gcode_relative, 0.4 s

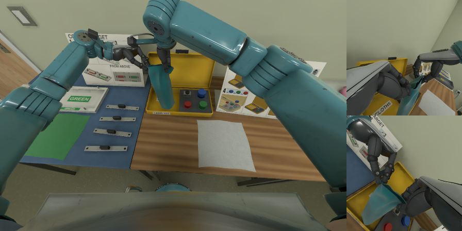R 571 27 279, 0 -7 -100, 100 1 -1, 0, tips 15 35 124, 21 49 125, 4 52 125. L 581 108 281, -50 -74 -45, -83 56 0, 0, tips 13 -36 125, 21 -47 124, 5 -48 124. Base. Head 0 55. Camera 139 0 555, 57 0 -82, 0 -100 0

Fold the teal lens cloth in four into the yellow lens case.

T1 G91 G1 X-2.9 Y2.5 Z-5.2 A-0.3 B-0.2 C-14.3 S0.3
T2 G91 G1 X7.8 Y1.7 Z-0.1
